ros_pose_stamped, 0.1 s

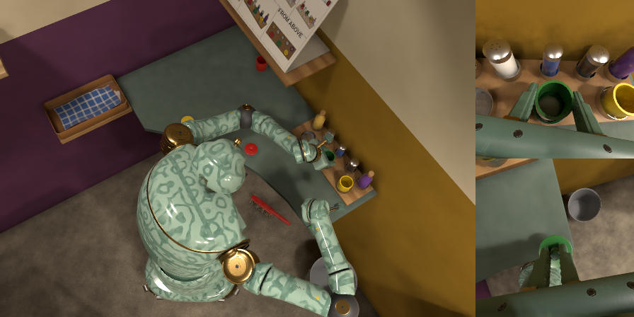R 450 -207 61, 24 0 -97, 2 -100 0, 15. L 636 -17 62, 70 -11 -71, -16 -99 -1, 51. Base. Camera -15 -384 1451, 22 34 -91, 88 -47 3
right_pose: {position: {x: 0.4501, y: -0.2065, z: 0.0608}, orientation: {x: -0.993, y: -0.011, z: -0.120, w: 0.001}}
right_gripper: {position: 0.0145}
left_pose: {position: {x: 0.6362, y: -0.0171, z: 0.0621}, orientation: {x: 0.921, y: -0.077, z: 0.380, w: 0.027}}
left_gripper: {position: 0.0512}
base: {forward: 0.0000, left: 0.0000, turn_left: 0.000}

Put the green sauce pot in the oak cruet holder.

right_pose: {position: {x: 0.4500, y: -0.2064, z: 0.0610}, orientation: {x: -0.993, y: -0.011, z: -0.120, w: 0.001}}
right_gripper: {position: 0.0001}
left_pose: {position: {x: 0.6358, y: -0.0170, z: 0.0588}, orientation: {x: 0.921, y: -0.078, z: 0.380, w: 0.027}}
left_gripper: {position: 0.0454}
